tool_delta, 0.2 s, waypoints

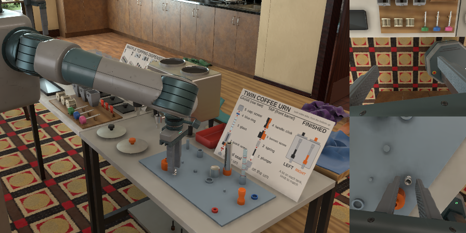R 2 750 1219, 0 100 0, -51 0 -86, 34. L -649 359 1810, 0 100 0, 71 0 -71, 128. Base. Camera 790, 0 41 91, 100 -1 0

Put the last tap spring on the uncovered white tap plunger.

R500500510500500500500 L500500500
